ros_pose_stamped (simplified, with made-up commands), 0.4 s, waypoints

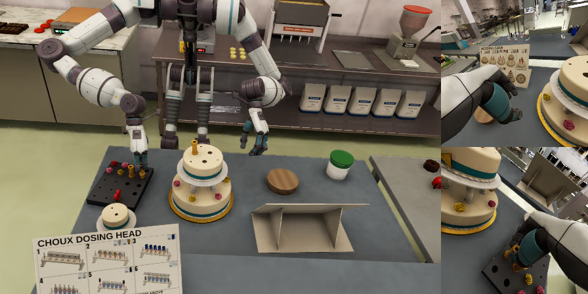R 658 -106 105, 0 0 -100, 98 22 0, 13, tips 21 40 153, 30 72 155, 5 75 154. L 593 329 191, 24 -26 -94, -76 -65 -1, 37, tips 22 -29 154, 30 -87 155, 6 -87 154. Base. Camera 1684 205 1021, -79 1 -61, -5 100 8
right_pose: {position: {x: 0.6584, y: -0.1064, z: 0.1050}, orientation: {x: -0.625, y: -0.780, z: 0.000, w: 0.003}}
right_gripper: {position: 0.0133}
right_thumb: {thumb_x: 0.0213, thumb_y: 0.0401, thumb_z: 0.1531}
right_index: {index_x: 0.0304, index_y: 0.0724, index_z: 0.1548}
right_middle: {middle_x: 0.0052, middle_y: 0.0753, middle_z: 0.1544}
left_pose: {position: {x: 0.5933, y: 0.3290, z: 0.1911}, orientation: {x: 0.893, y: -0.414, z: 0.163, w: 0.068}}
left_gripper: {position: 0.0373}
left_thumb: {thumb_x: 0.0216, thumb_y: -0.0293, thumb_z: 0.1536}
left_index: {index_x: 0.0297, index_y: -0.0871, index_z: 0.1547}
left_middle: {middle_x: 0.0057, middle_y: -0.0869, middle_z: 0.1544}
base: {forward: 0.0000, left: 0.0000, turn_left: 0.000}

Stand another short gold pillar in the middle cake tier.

right_pose: {position: {x: 0.6729, y: -0.0924, z: 0.1970}, orientation: {x: -0.622, y: -0.783, z: -0.001, w: 0.001}}
right_gripper: {position: 0.0006}
right_thumb: {thumb_x: 0.0224, thumb_y: 0.0529, thumb_z: 0.1494}
right_index: {index_x: 0.0294, index_y: 0.0639, index_z: 0.1518}
right_middle: {middle_x: 0.0063, middle_y: 0.0708, middle_z: 0.1523}
left_pose: {position: {x: 0.5933, y: 0.3289, z: 0.1913}, orientation: {x: 0.893, y: -0.414, z: 0.163, w: 0.068}}
left_gripper: {position: 0.0372}
left_thumb: {thumb_x: 0.0217, thumb_y: -0.0290, thumb_z: 0.1536}
left_index: {index_x: 0.0297, index_y: -0.0866, index_z: 0.1547}
left_middle: {middle_x: 0.0057, middle_y: -0.0865, middle_z: 0.1543}
